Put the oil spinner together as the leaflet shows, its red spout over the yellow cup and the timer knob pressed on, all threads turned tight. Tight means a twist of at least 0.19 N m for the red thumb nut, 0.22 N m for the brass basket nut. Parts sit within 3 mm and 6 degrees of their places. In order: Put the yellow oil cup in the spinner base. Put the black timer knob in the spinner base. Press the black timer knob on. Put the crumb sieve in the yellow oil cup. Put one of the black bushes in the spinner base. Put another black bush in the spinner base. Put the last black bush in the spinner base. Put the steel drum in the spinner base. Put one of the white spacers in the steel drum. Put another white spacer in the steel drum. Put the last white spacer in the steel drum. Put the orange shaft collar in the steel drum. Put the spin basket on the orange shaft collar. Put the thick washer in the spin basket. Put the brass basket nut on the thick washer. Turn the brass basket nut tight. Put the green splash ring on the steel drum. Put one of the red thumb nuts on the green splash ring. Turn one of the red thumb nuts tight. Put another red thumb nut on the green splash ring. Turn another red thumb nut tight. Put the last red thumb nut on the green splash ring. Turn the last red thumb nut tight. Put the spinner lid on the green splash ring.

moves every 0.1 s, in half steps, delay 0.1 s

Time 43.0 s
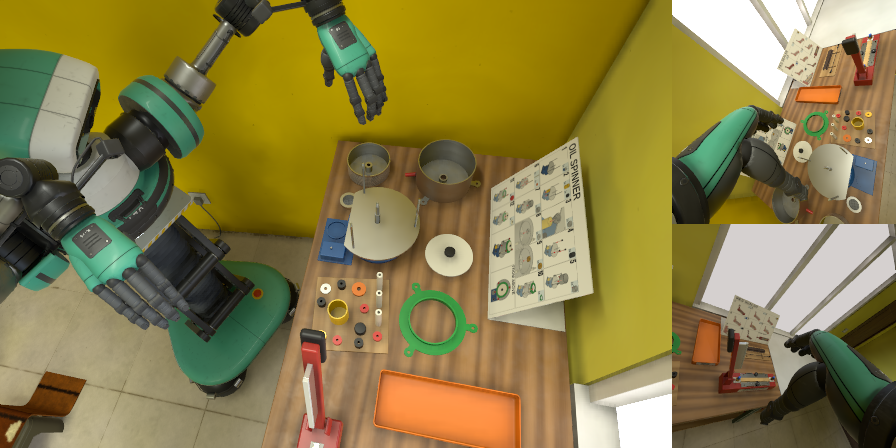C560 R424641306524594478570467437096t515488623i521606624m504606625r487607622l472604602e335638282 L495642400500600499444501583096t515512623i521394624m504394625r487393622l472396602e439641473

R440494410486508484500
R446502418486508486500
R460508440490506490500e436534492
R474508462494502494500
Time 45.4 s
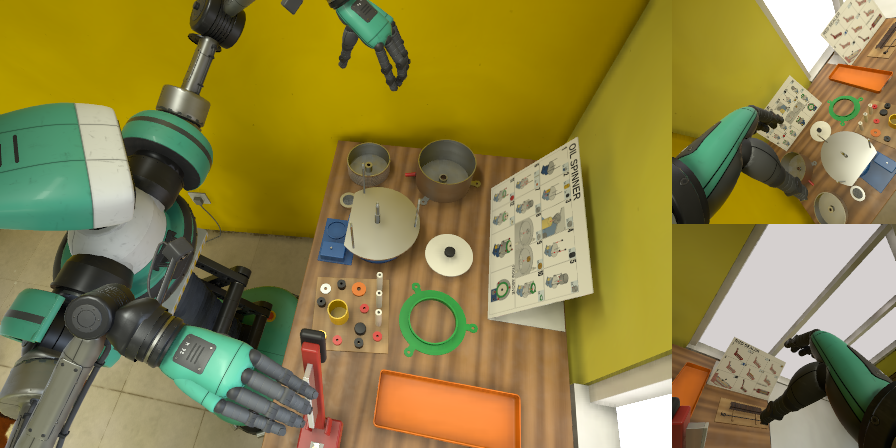C560 R472641275546586480579450465096t515488623i521606624m504606625r487607622l472604602e384651232 L506642416501600500417500556096t515512623i521394624m504394625r487393622l472396602e426641464

hold
hold
hold
hold
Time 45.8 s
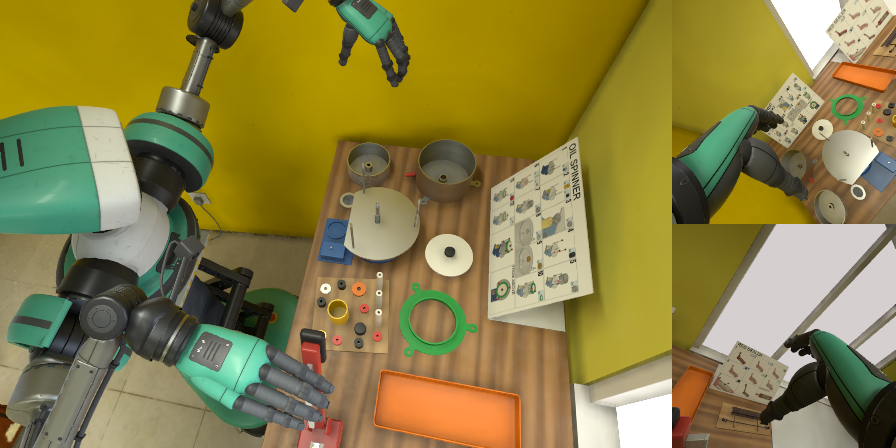C560 R475640276547586481580449467096t515488623i521606624m504606625r487607622l472604602e389651231 L506642418501600500416501554096t515512623i521394624m504394625r487393622l472396602e425641463

hold
E498506
E490526
E478555
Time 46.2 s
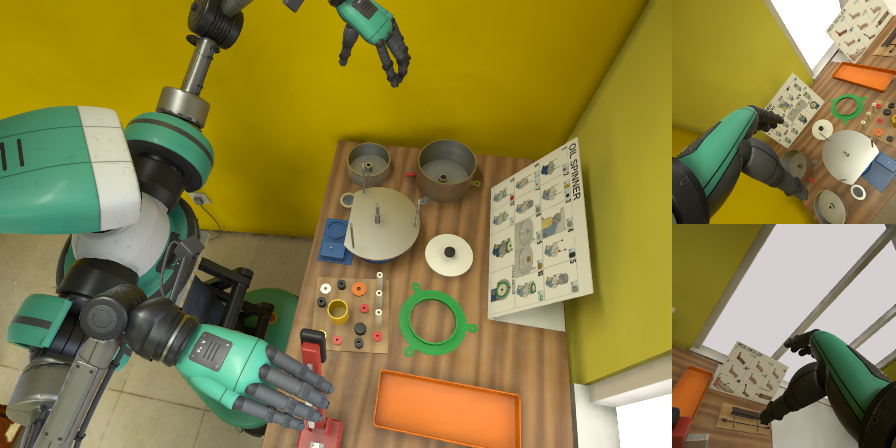C560 R475640276547586481580449467096t515488623i521606624m504606625r487607622l472604602e389651231 L506642418501600500416501554096t515512623i521394624m504394625r487393622l472396602e425641463

E469580
E467585
E474565
hold
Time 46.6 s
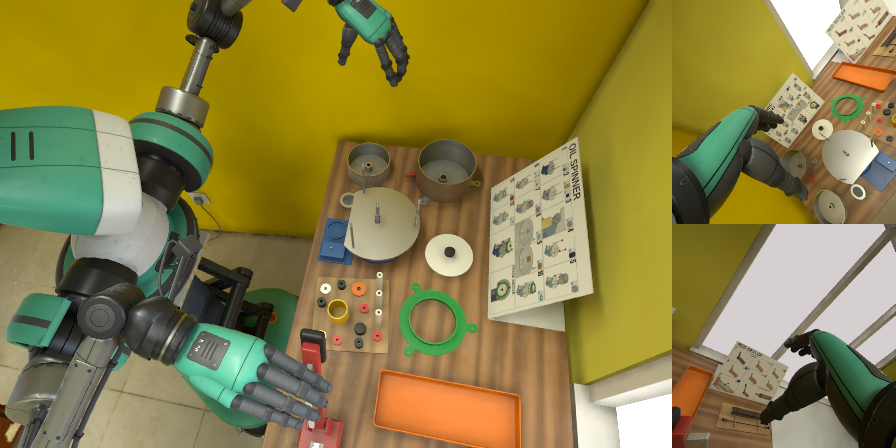C560 R475640276547586481580449467096t515488623i521606624m504606625r487607622l472604602e389651231 L506642418501600500416501554096t515512623i521394624m504394625r487393622l472396602e425641463

hold
hold
hold
hold
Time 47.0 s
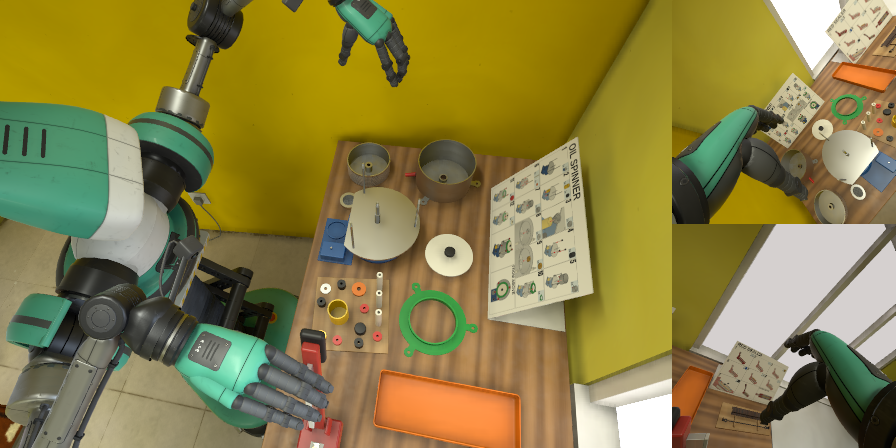C560 R475640276547586481580449467096t515488623i521606624m504606625r487607622l472604602e389651231 L506642418501600500416501554096t515512623i521394624m504394625r487393622l472396602e425641463

hold
L493512502500502500500
L484526506
L471550515501504498500
L461568521501508498500
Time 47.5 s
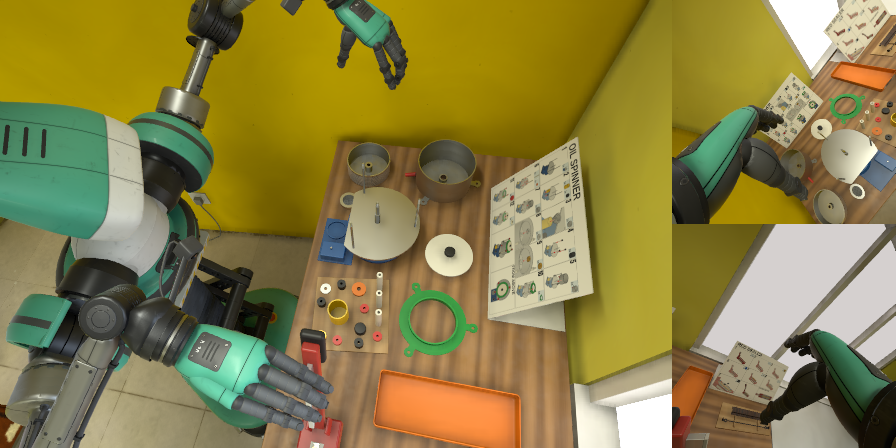C560 R475640276547586481580449467096t515488623i521606624m504606625r487607622l472604602e389651231 L504644418501600500416501555096t515512623i521394624m504394625r487393622l472396602e424643465

L453582523501510498500
L450586524500510500500
L451588522500510500500
L451590522502510501500
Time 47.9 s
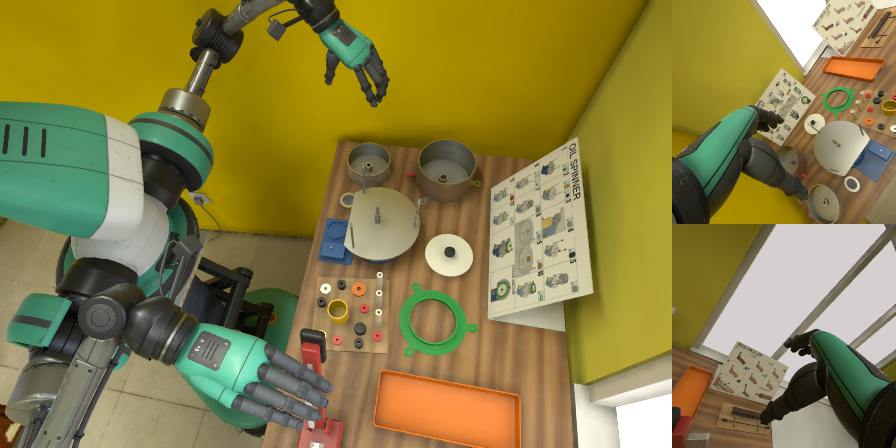C560 R475640276547586481580449467096t515488623i521606624m504606625r487607622l472604602e389651231 L496660422503600500420502559096t515512623i521394624m504394625r487393622l472396602e419661474

L451588522502510499500
L448588524501510498500e471624501
L448588524500510500500e465620491
L450590524502510501500
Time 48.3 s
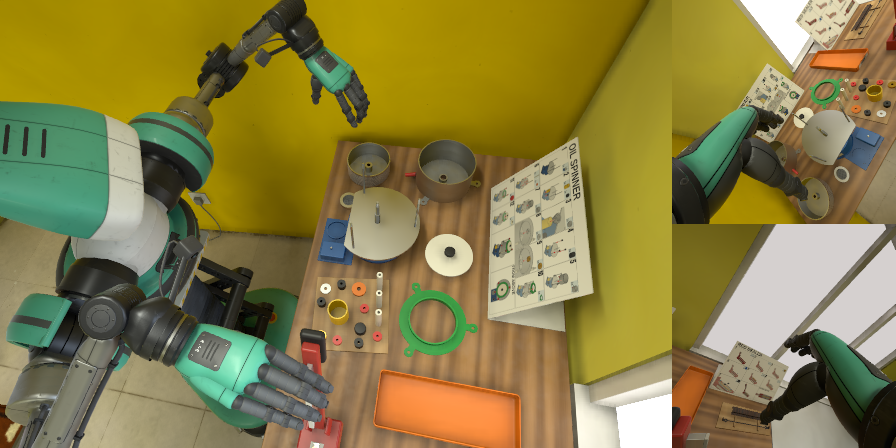C560 R475640276547586481580449467096t515488623i521606624m504606625r487607622l472604602e389651231 L486678426504600500424503565096t515512623i521394624m504394625r487393622l472396602e414686476

L451588522502510501500
L451588522502510501500
L451586522502508501500e437588465
L455578521502508499500e422560473
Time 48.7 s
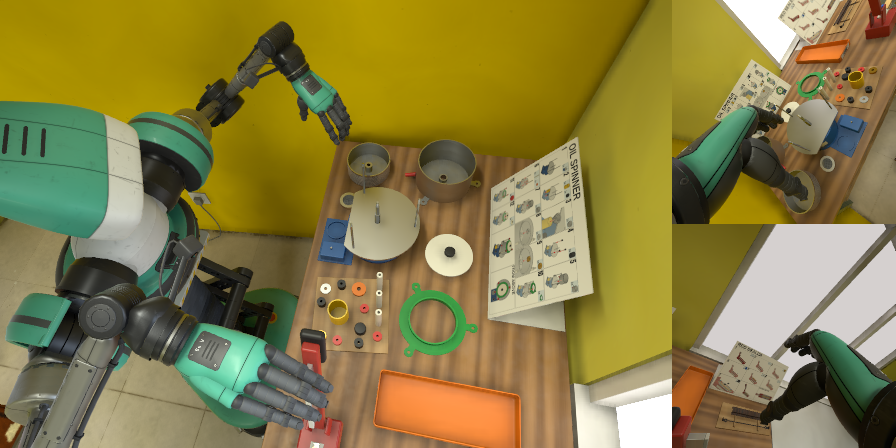C560 R475640276547586481580449467096t515488623i521606624m504606625r487607622l472604602e389651231 L476696431505600501429503570096t515512623i521394624m504394625r487393622l472396602e405709470

L465560516502508501500e432536482
L477538510e456520486
L488520505500502500500
hold
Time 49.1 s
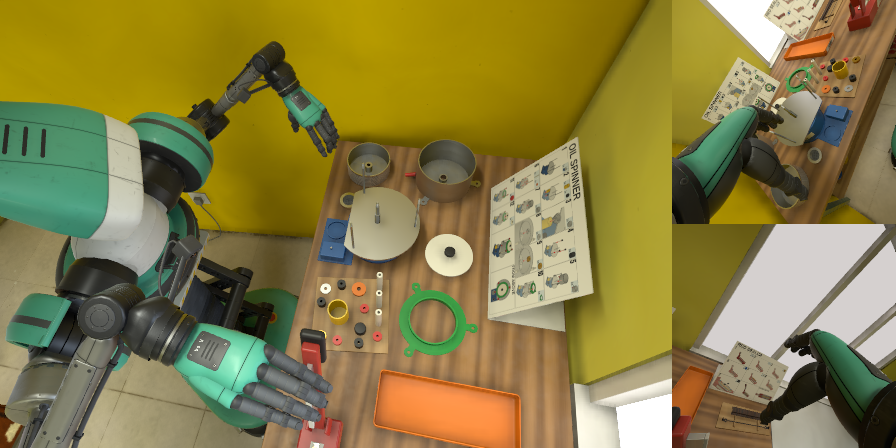C560 R475640276547586481580449467096t515488623i521606624m504606625r487607622l472604602e389651231 L468709434506600501432503573096t515512623i521394624m504394625r487393622l472396602e393719465

hold
hold
hold
Le509506496
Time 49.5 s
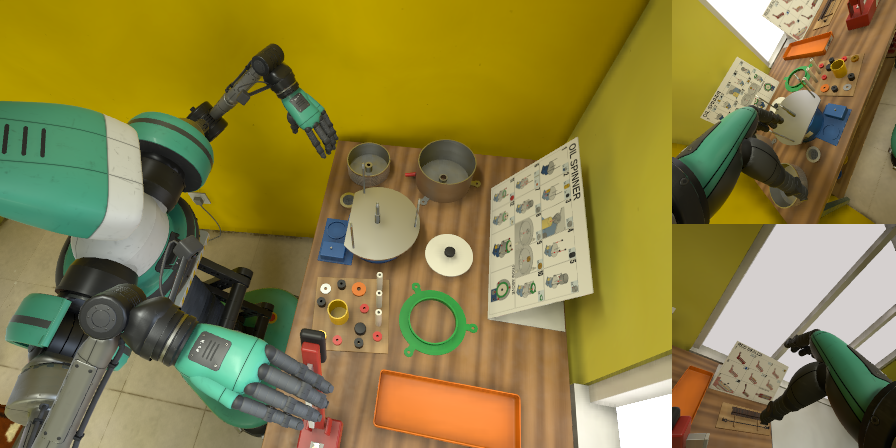C560 R475640276547586481580449467096t515488623i521606624m504606625r487607622l472604602e389651231 L468710434506600501432504573096t515512623i521394624m504394625r487393622l472396602e392720464

Le520518487
Le531530477
Le534532472
Le529524477
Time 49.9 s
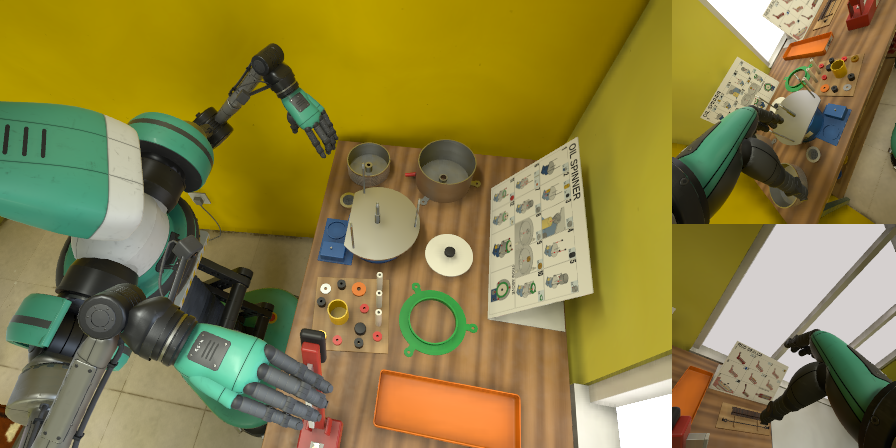C560 R475640276547586481580449467096t515488623i521606624m504606625r487607622l472604602e389651231 L468710434506600501432504573096t515512623i521394624m504394625r487393622l472396602e395723462

hold
hold
hold
hold
Li501500500r500505501
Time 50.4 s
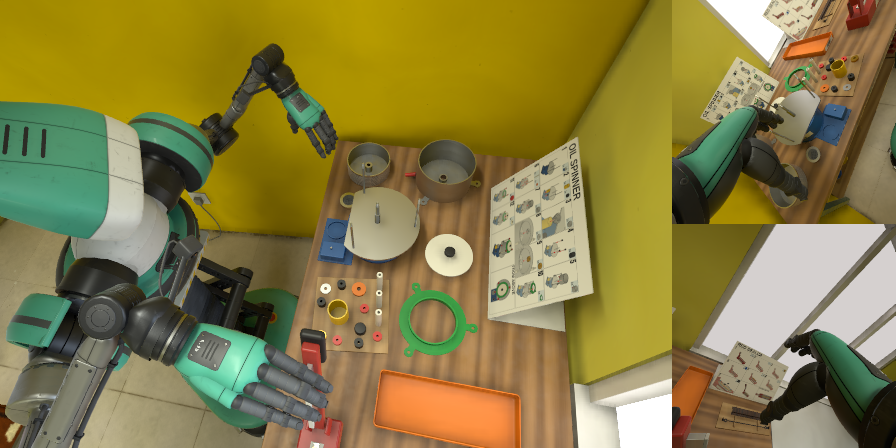C560 R475640276547586481580449467096t515488623i521606624m504606625r487607622l472604602e389651231 L468710434506600501432504573096t515512623i521394624m504394625r487393622l472396602e398726459

Lm501500500r500528499l501515506
Li502500500m502500500r501560478l505546502
Lr502558452l507563477
Lr504532448l506546454
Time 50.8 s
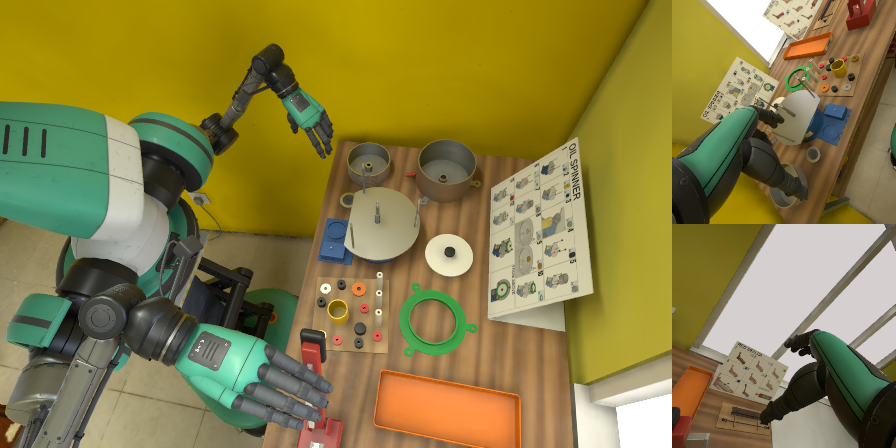C560 R475640276547586481580449467096t515488623i521606624m504606625r487607622l472604602e389651231 L468710434506600501432504573096t515512623i523395624m505394625r486443610l474430608e398726459

Lr502507468l503516460
Ll501500482
Lr500500498l500499494
L502500494500502500500t500496501i500507501m500504500r500500499l501500496
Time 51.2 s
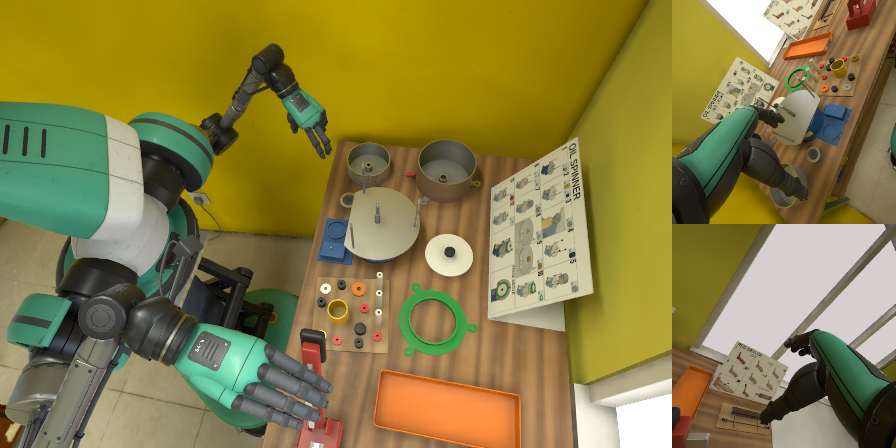C560 R475640276547586481580449467096t515488623i521606624m504606625r487607622l472604602e389651231 L468710434506600501432504573096t515512623i523394624m506394625r490460567l479461563e398726459

L503500482500506500500t500490501i500513501m500510500e490486514
L504506460501512498500t500489501i501514501m500512500e481472524
L505516433501520496500t500488500i501511500m500512500e480466528
L509528411502526494500t500489500i500504500m500512500e493476519
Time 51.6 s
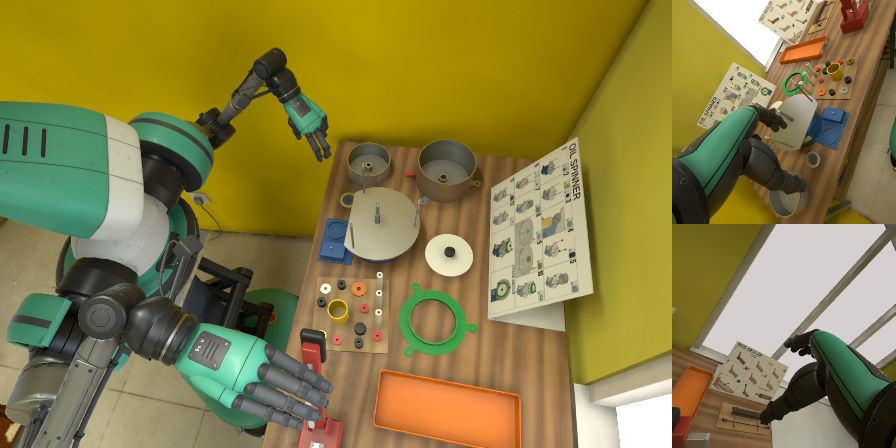C560 R475640276547586481580449467096t515488623i521606624m504606625r487607622l472604602e389651231 L469711429507600501436503577080t515502624i524409626m506405625r490460566l479461560e397724462

L510538399502530492500t500494500i500504500m500505500e508486510
L510544397502530492500t500498500i500499500m501500500
L510548397502530492500t500493500i500504500m500502500r500499499
L510548397500532492500t500499500i500501500m500501500r500499500
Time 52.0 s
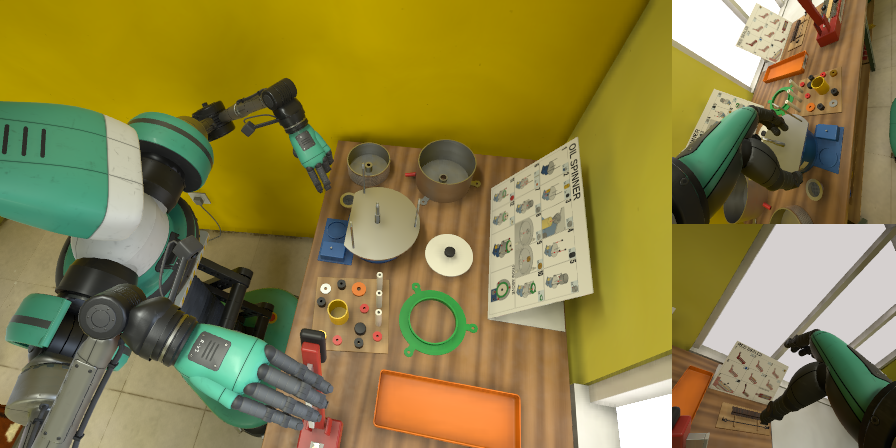C560 R475640276547586481580449467096t515488623i521606624m504606625r487607622l472604602e389651231 L471719409511599502453503588067t515494624i524412626m506412625r490460566l479461560e398719465

L510548397500532492500t500495500i500502500m500503500
L510550397500532492500t500501500
L512552400500532492500
L511554402500532492500e572494484
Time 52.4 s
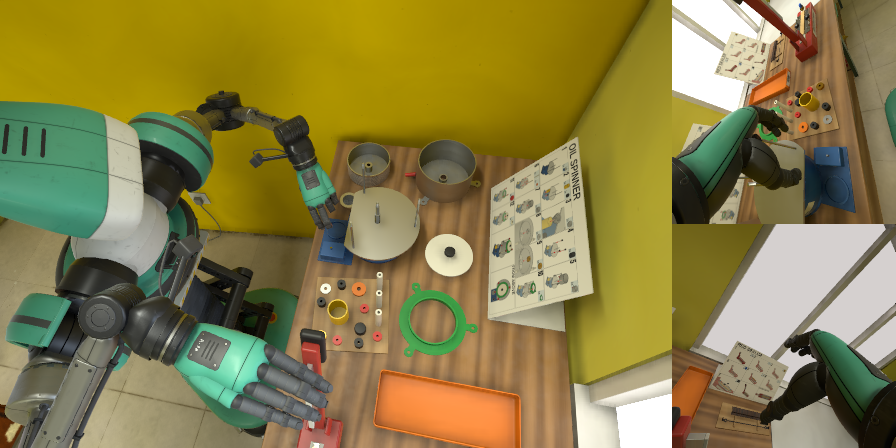C560 R475640276547586481580449467096t515488623i521606624m504606625r487607622l472604602e389651231 L474729388516599501474503596061t515490624i524415626m506414625r490459566l479461560e408713468

L511554402500530492500e569530458
L512554400498530493500
L512556400500532494500
L511558402500532492500
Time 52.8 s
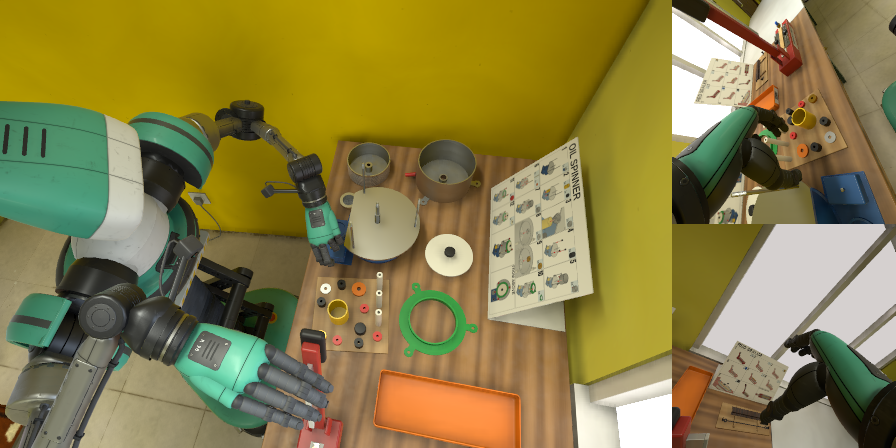C560 R475640276547586481580449467096t515488623i521606624m504606625r487607622l472604602e389651231 L477740369520598498495503600061t515491624i524415626m506415625r490459566l479461560e422716461

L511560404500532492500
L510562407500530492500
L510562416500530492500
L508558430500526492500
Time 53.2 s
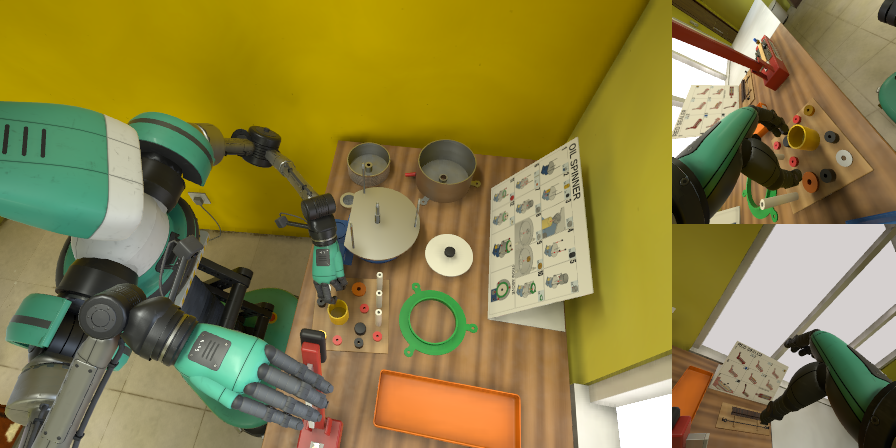C560 R475640276547586481580449467096t515488623i521606624m504606625r487607622l472604602e389651231 L480753350523597495516501599061t515491624i524415626m506415625r490459566l479461560e432727446

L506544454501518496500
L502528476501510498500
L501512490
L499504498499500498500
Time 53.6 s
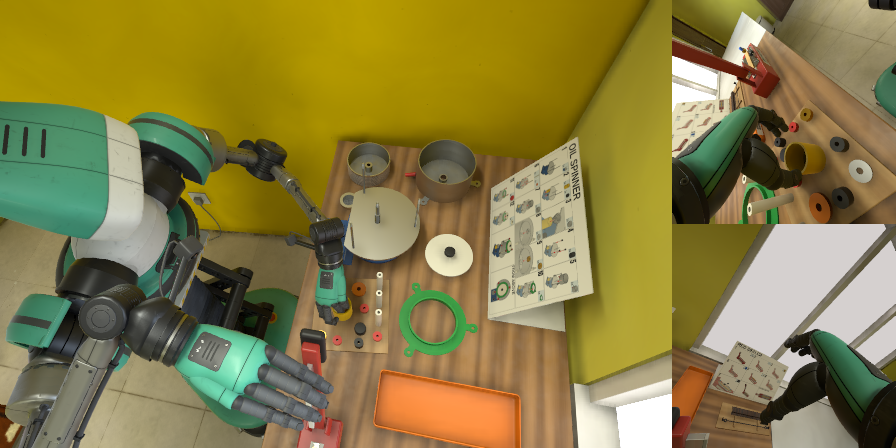C560 R475640276547586481580449467096t515488623i521606624m504606625r487607622l472604602e389651231 L481761341525597493528500596061t515491624i524415626m506415625r490459566l479461560e435730437

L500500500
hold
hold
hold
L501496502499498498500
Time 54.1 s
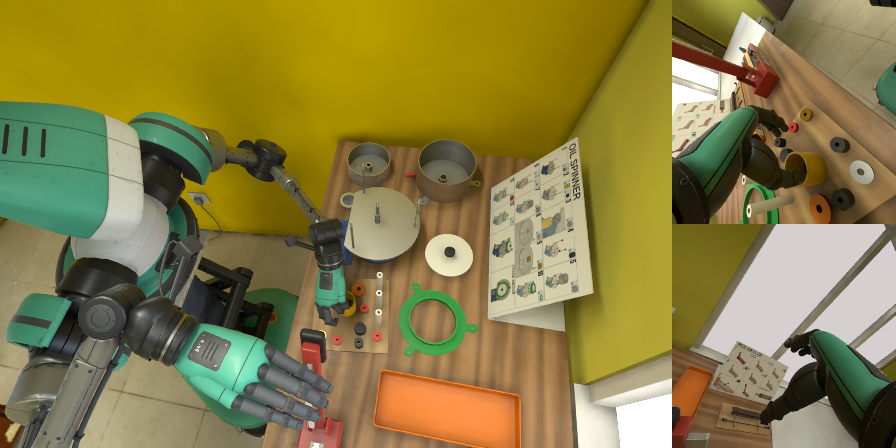C560 R475640276547586481580449467096t515488623i521606624m504606625r487607622l472604602e389651231 L481761341526596493527500596061t515491624i524415626m506415625r490459566l479461560e435731437

L505492505498494493500
L510490511497488489500
L513490514496484484500
L514496518496482482500
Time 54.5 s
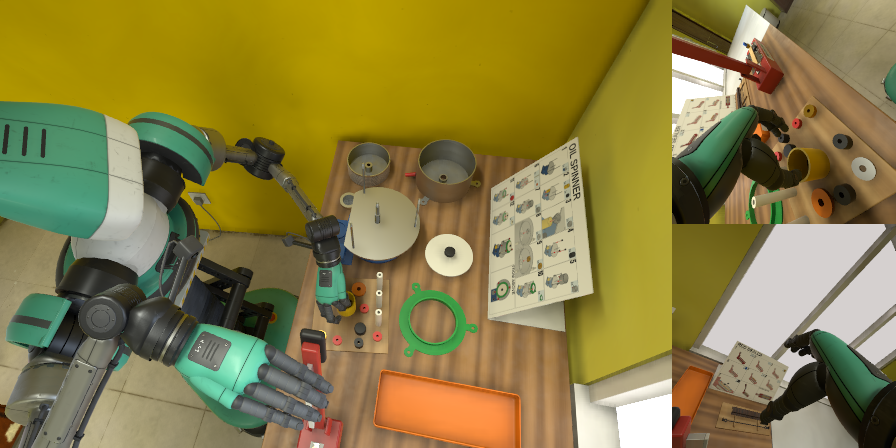C560 R475640276547586481580449467096t515488623i521606624m504606625r487607622l472604602e389651231 L483760342531595493522500598061t515491624i524415626m506415625r490459566l479461560e433730438

L514502516496484482500
L510506511497488487500
L507508506498494493500
L501506502499496498500
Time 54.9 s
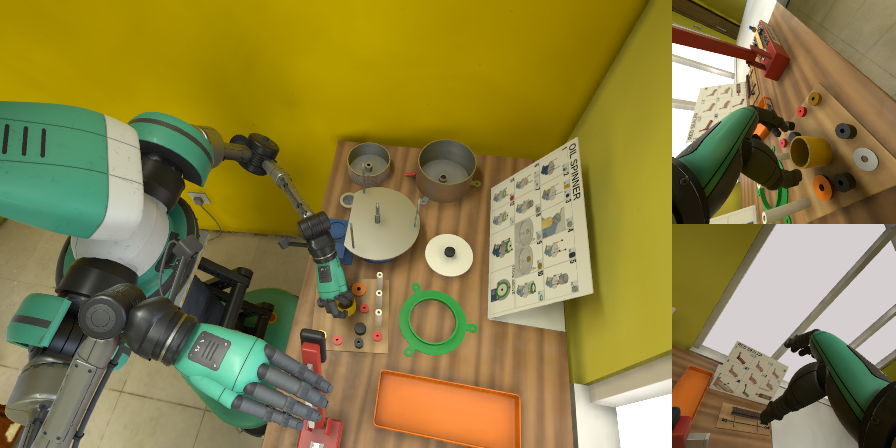C560 R475640276547586481580449467096t515488623i521606624m504606625r487607622l472604602e389651231 L485760345541591495512501599061t515491624i524415626m506415625r490459566l479461560e429731442

hold
hold
hold
L500510500
L499520502
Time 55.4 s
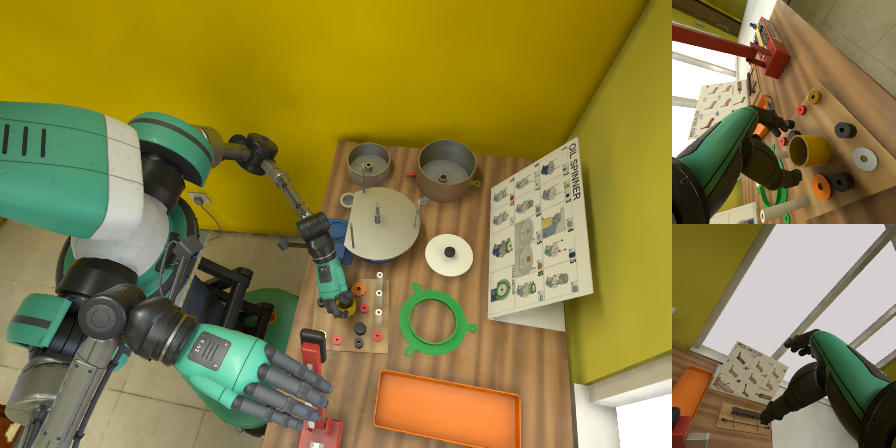C560 R475640276547586481580449467096t515488623i521606624m504606625r487607622l472604602e389651231 L486761346542591495510501599061t515491624i524415626m506415625r490459566l479461560e428731443

L499530502
L500532500
L500532500
L499526502501500498500
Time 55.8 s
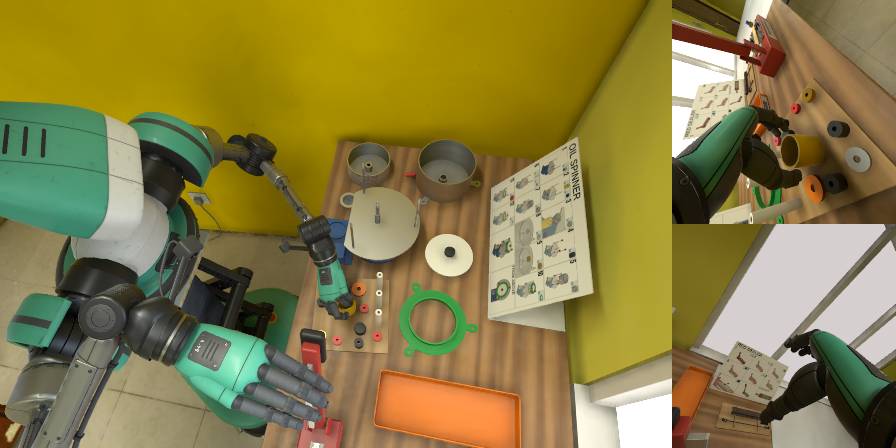C560 R475640276547586481580449467096t515488623i521606624m504606625r487607622l472604602e389651231 L486766346542591495510501599061t515491624i524415626m506415625r490459566l479461560e427732443

L499514502
hold
L500500500
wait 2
Lt500495500i500504500m500505500
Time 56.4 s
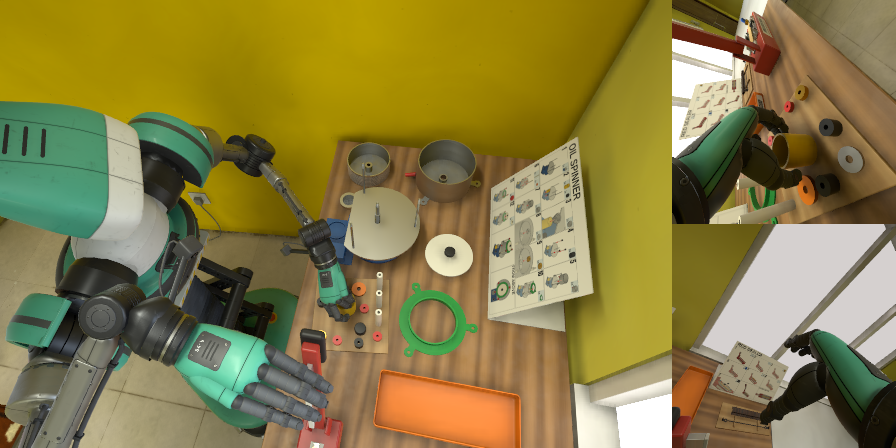C560 R475640276547586481580449467096t515488623i521606624m504606625r487607622l472604602e389651231 L486769346543590495510501599061t515491624i524415626m506415625r490459566l479461560e426732443

hold
Lt500495500i500504500m500505500
Lt500496500i500505500m500505500
Lt500496500i500505500m500505500
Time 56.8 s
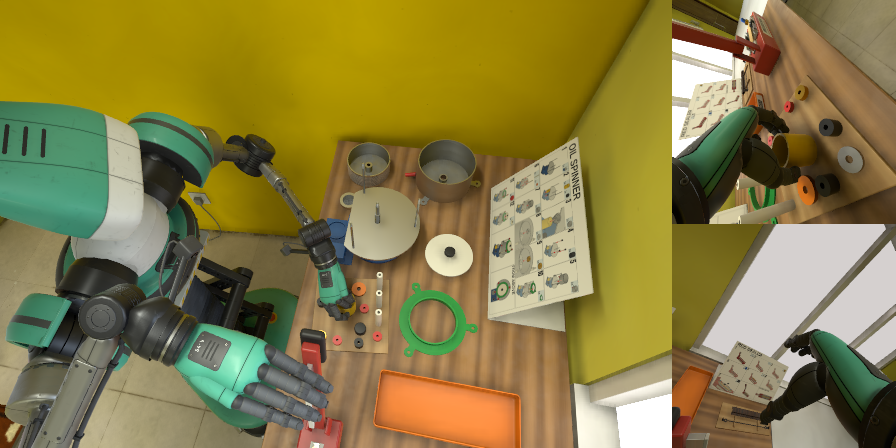C560 R475640276547586481580449467096t515488623i521606624m504606625r487607622l472604602e389651231 L486769346542590495510501599052t515486624i524419626m506420625r490459566l479461560e426732443

Lt500496500i500505500m500502500
Lt500501500i500502500m500499500
Lt500495499i500502499m500503499r500500499
Lt500489498i499505499m500506498r500500497l500500498
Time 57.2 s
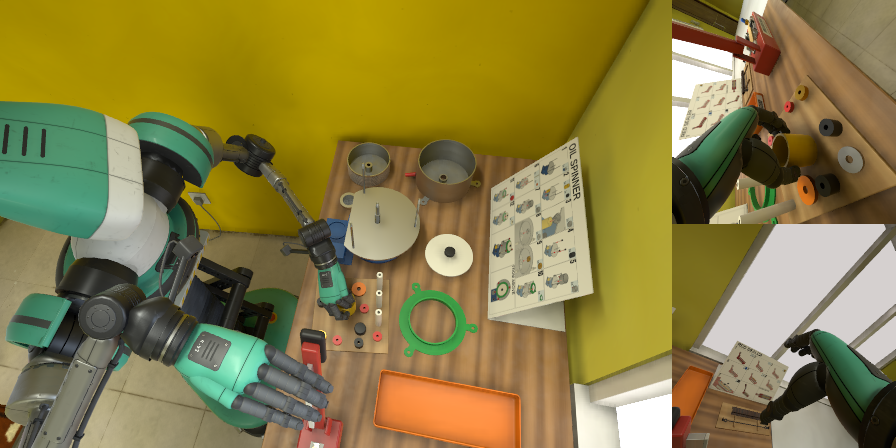C560 R475640276547586481580449467096t515488623i521606624m504606625r487607622l472604602e389651231 L486769346542590495510501599049t515486625i524423626m506421626r490459566l479461560e426732443

Lt501484498i499507499m500508498l500500497
L500494500r500500497
L500484500i499508499r499500497l501499497
L500476500m500508499
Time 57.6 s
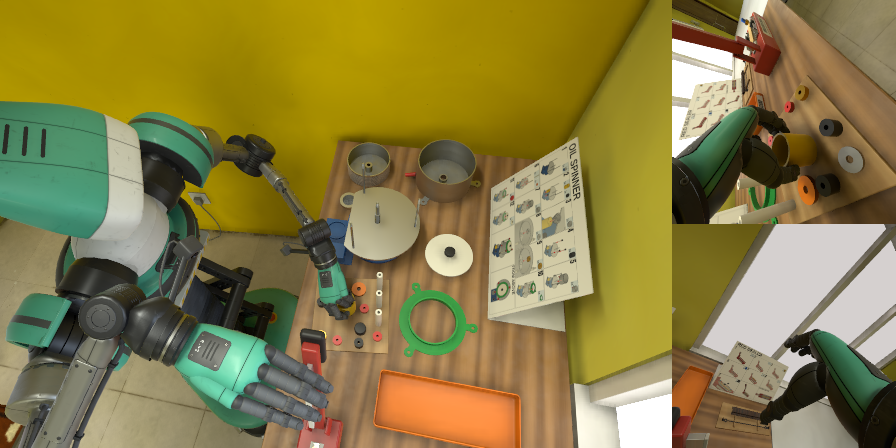C560 R475640276547586481580449467096t515488623i521606624m504606625r487607622l472604602e389651231 L486769346542590495510501599046t515484624i524423625m506423625r491459562l479461557e426732443

L500474500r500500497l501499498
L500480500l500500498
Lm500507498r500499497l500500498
hold
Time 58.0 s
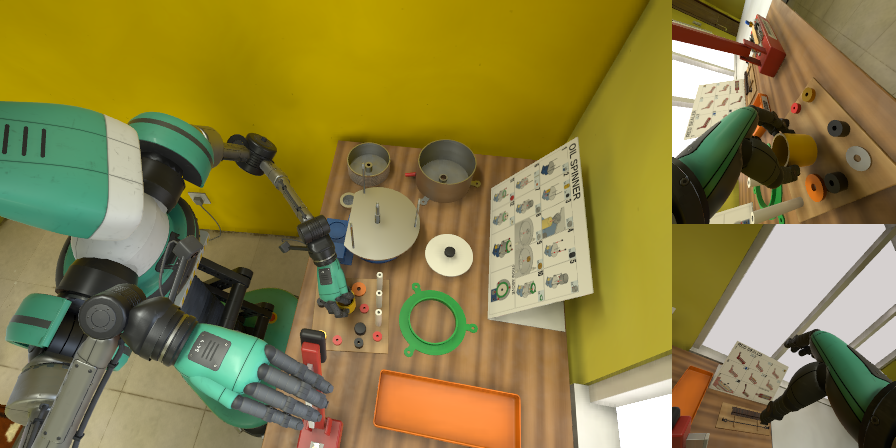C560 R475640276547586481580449467096t515488623i521606624m504606625r487607622l472604602e389651231 L486764346542590495510501599046t515484624i524423625m506423625r490459559l479460554e427731443

Lr500499498l500499498
hold
L498498501
L491490510t501485498r499499499l500499499
L486478523500496500500
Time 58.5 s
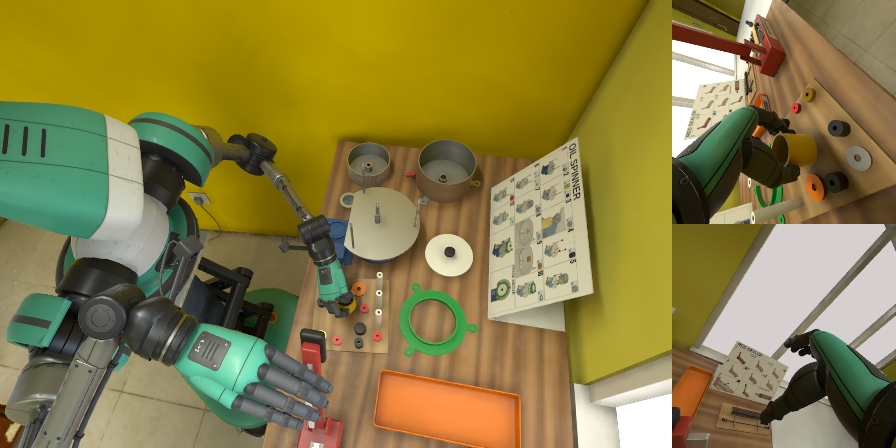C560 R475640276547586481580449467096t515488623i521606624m504606625r487607622l472604602e389651231 L486764346542590495510501599046t515484624i524423625m506423625r490458557l478459552e427731443

L475466547500492500500e474482545
L465460569500488500500
L464462590500484500500
L469466602500484500500
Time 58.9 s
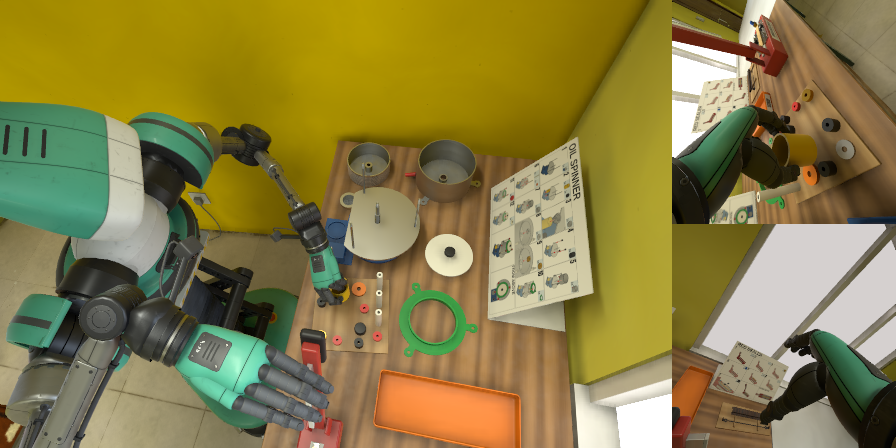C560 R475640276547586481580449467096t515488623i521606624m504606625r487607622l472604602e389651231 L481759355543590497506501600046t515484624i524423625m506423625r490458556l478458551e422727452

L478476600500486500500
L483482595502486501500e462380583
L490488584501488502500e471376565
L495494567501492502500e474404543
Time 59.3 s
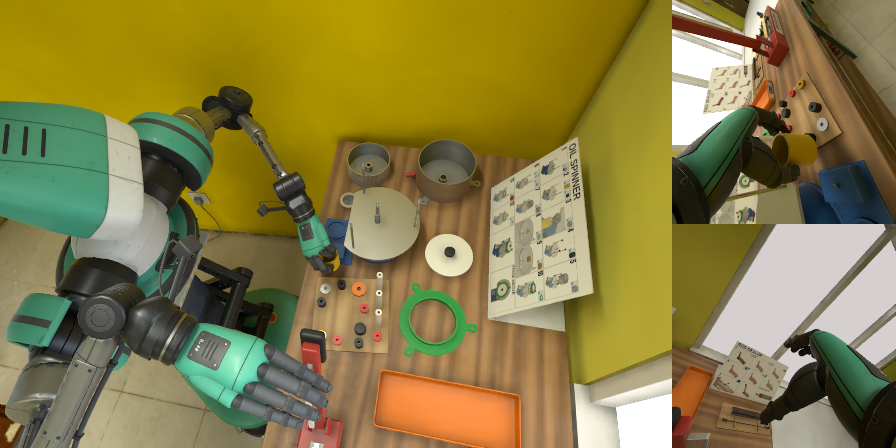C560 R475640276547586481580449467096t515488623i521606624m504606625r487607622l472604602e389651231 L476753375543590501494501600046t515484624i524423625m506423625r490458556l478458551e412707470

L500498556500492500500e456464519
L502502556500492500500e432512507
L508510572502490501500
L514524588502486499500
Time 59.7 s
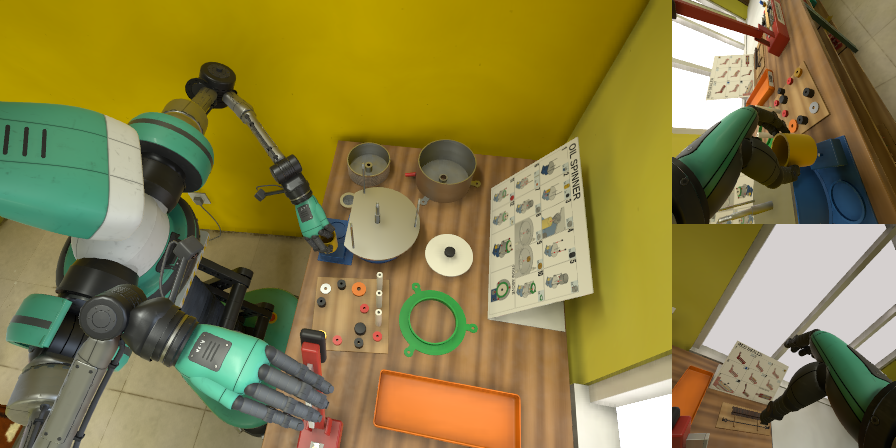C560 R475640276547586481580449467096t515488623i521606624m504606625r487607622l472604602e389651231 L475753387542591503488502599046t515484624i524423625m506423625r490458556l478458551e403697476

L518542588502484499500
L519560571502486501500
L515560545502490501500
L510548523502494501500
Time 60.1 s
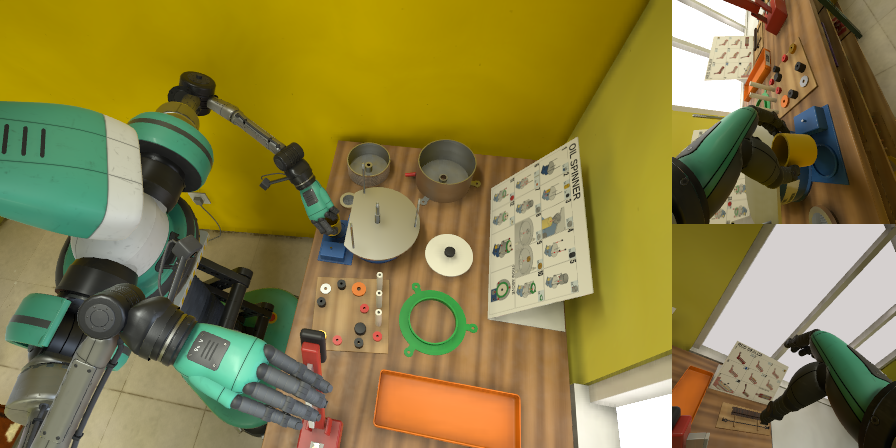C560 R475640276547586481580449467096t515488623i521606624m504606625r487607622l472604602e389651231 L478761404542590508479501598046t515484624i524423625m506423625r490458556l478458551e390701474

L504526507500496500500
L499510502500498500500
hold
hold
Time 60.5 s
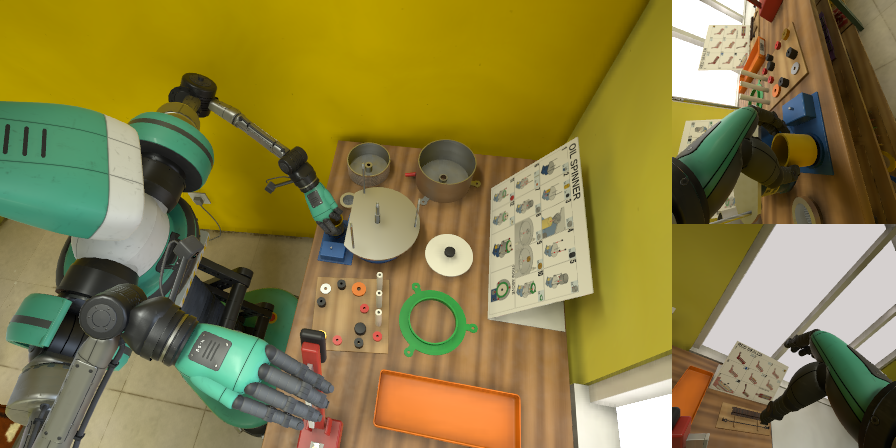C560 R475640276547586481580449467096t515488623i521606624m504606625r487607622l472604602e389651231 L479767407541591509476501597046t515484624i524423625m506423625r490458556l478458551e390702474

hold
hold
L502502499
L504504499498500501500
L504506501
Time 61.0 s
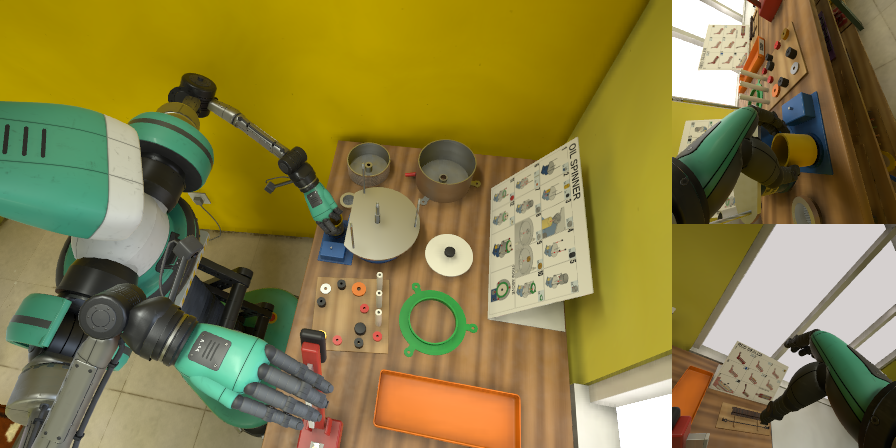C560 R475640276547586481580449467096t515488623i521606624m504606625r487607622l472604602e389651231 L479767407542590510476501597046t515484624i524423625m506423625r490458556l478458551e390702474

L502506501498500501500
L500506500498500501500
L500508500
L500508500
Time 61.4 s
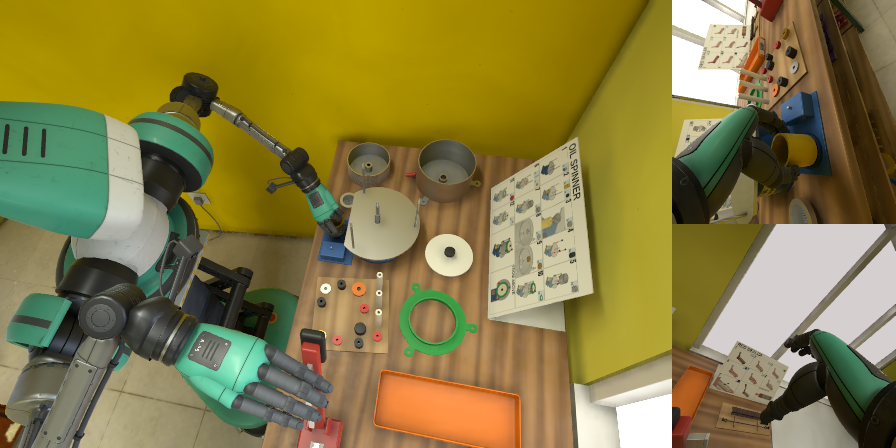C560 R475640276547586481580449467096t515488623i521606624m504606625r487607622l472604602e389651231 L480769407541591508476502597046t515484624i524423625m506423625r490458556l478458551e391702474

L500508500
hold
L500502500
hold
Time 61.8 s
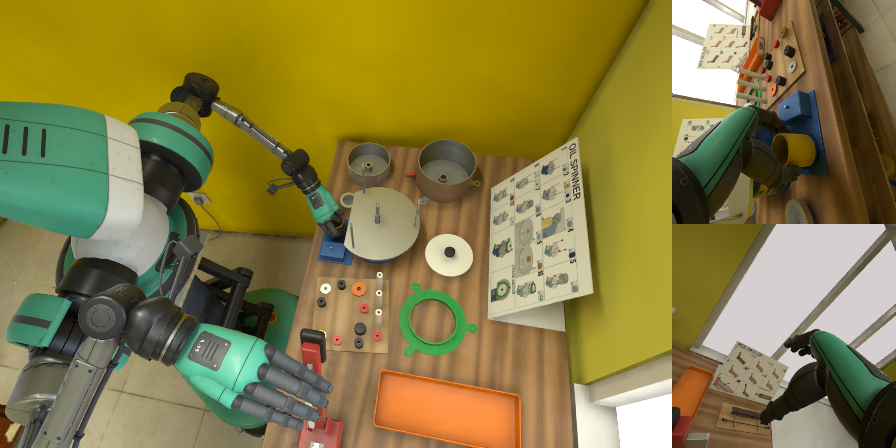C560 R475640276547586481580449467096t515488623i521606624m504606625r487607622l472604602e389651231 L480771407540591508476503597046t515484624i524423625m506423625r490458556l478458551e391702474

hold
Lt500490499i500505500m500505499
L500498500t500497500i500501500m500501500
Lt500501500i500499500m500499500
Lt500501500i500499500m500499500
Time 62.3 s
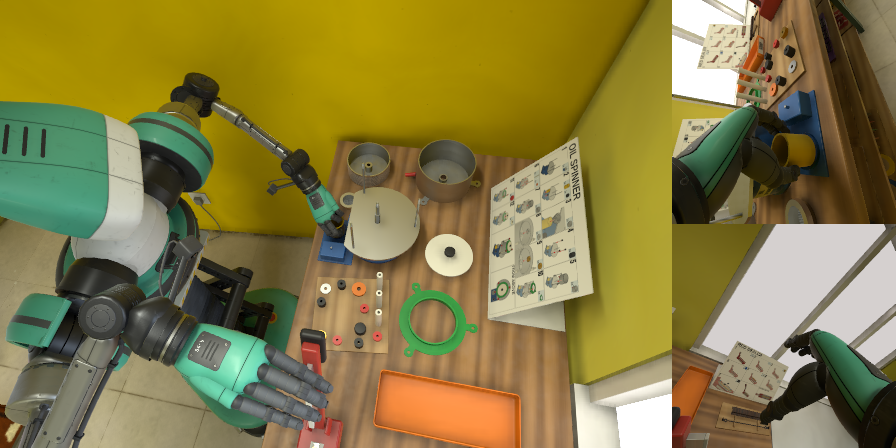C560 R475640276547586481580449467096t515488623i521606624m504606625r487607622l472604602e389651231 L480770407540591508476503597047t515485624i524423626m506423625r490458556l478458551e391702474

L500496500t500502500i500498500m500498500
L500490500t500502500i500497500m500498500
L500480500t500506500i500494500m500494500r500501502l500501501
L498470499t500505500i500494500m500494500l501502503
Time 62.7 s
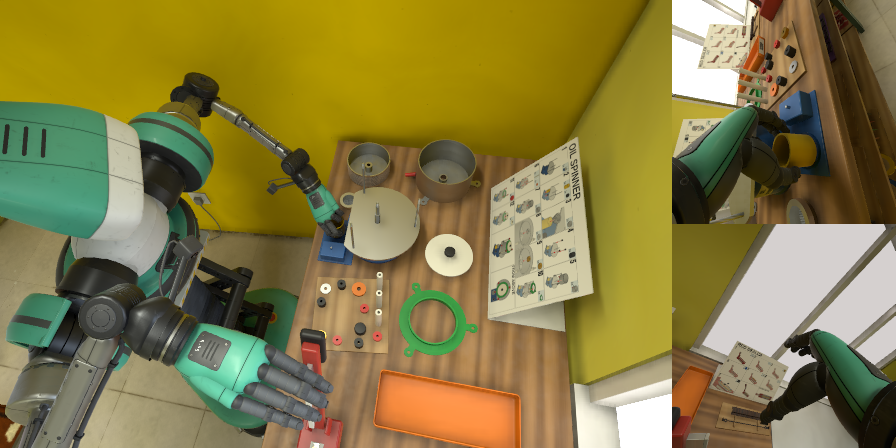C560 R475640276547586481580449467096t515488623i521606624m504606625r487607622l472604602e389651231 L480770407540591508476503597052t515487624i524421626m506421625r490458556l478458551e391702474

L500466500r500501506l501502505
L500470500t500501500r500501504
L500482500
Lr500500502l500500502
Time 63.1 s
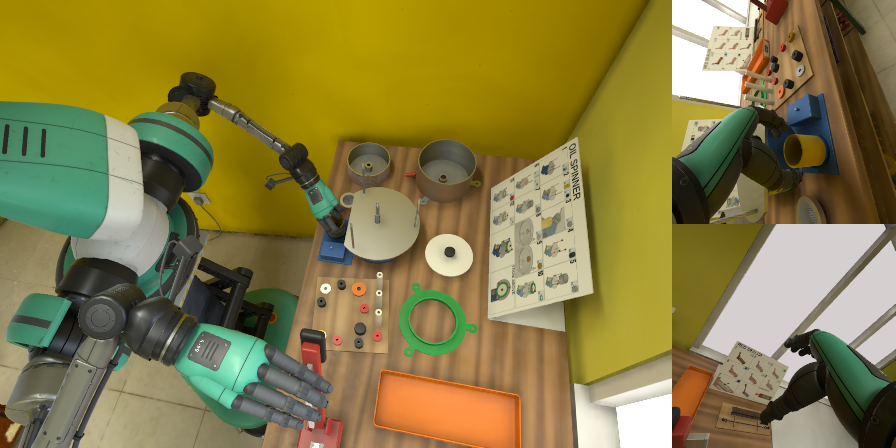C560 R475640276547586481580449467096t515488623i521606624m504606625r487607622l472604602e389651231 L480764407541591508476503597062t515492624i524415626m506415625r490459561l479460556e389702474

L500498500
Lr500500502l500500502
Lr500500502
L500494494500498500500t500494500i500505500m500506500r500501503l501500502
L496484484498494499500t500489500i500511500m500510500
